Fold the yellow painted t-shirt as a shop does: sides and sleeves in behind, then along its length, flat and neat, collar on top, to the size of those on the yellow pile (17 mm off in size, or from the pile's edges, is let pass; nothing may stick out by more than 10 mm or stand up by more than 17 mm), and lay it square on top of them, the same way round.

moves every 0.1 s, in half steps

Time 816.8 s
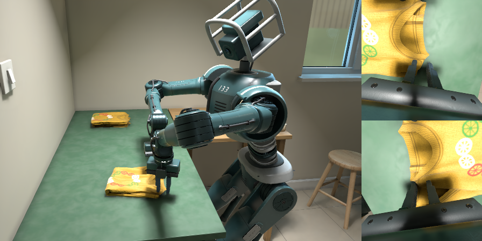C519 R482650523501599489402498479024e473583603 L489651490500599510599501484025e509563420

R498502499501500498496 L498502499500500500496
R498502499 L498502499
R497502501500500500496 L497504501500500500496
R496502500
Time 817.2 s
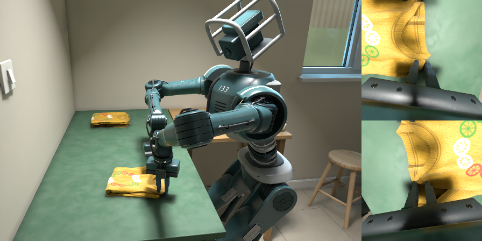C519 R482650523501599489402499479016e473583603 L488652490500599510599502484017e509563420

R496502500500500500496e499492497 L498502499501500498497
L498502499
R498504499501500498496 L497504501500500500495
R494502498 L496502500
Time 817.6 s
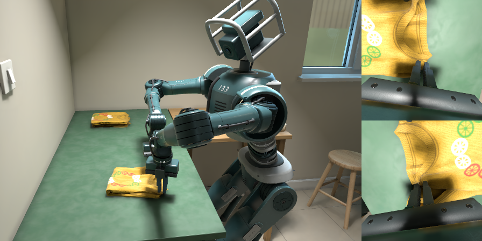C519 R481651523501599490402499478008e472582603 L488652490500599510599502484008e509563421

R494502498500500500497 L496502500501500498497
hold
R497504501500500500505 L499504502500500500507
hold
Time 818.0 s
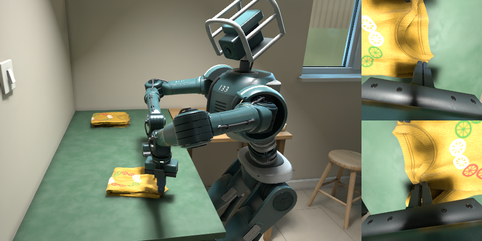C519 R480650523501599489402499478006e472582602 L487652490500599511599502484005e509563421

R497502501500500500497
R498502499502500501497 L498502499501500498497
hold
hold
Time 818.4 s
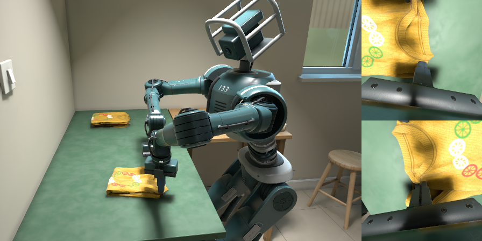C519 R480650523501600490402499478003e472582602 L487652490500599511599502484000e509563421

hold
R500502500500500500504
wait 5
L500498500
L500494500500500500507
L500486500e502488501
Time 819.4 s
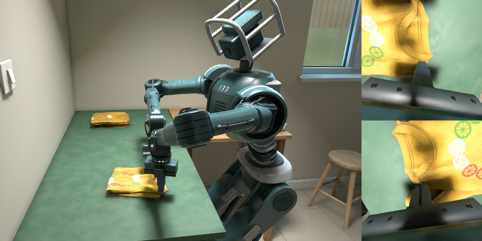C519 R480650523501600490402499478003e472582602 L487651490500599511599502484001e509563421

L500480500500500500508e501480503
L500482500e501486503
L500488500500500500508e503494499
L503494499500500506500
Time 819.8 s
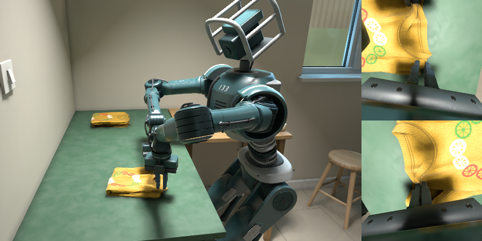C519 R480650523501600490402499478003e472582602 L487647490500599511599502484016e510560421

L505498498499500513513
L510500495501502520500
L514502497503502527513
L516502498502502529500
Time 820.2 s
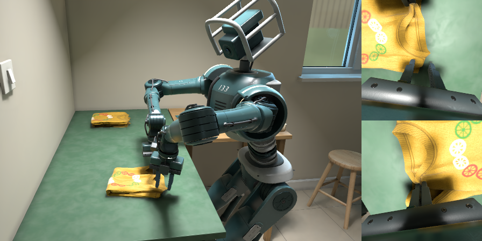C519 R480650523501600490402499478003e472582602 L489647490486598511597516483038e513560418

L514502497501502524500
L510502497502500516500
L504504500501500509500
L500508500
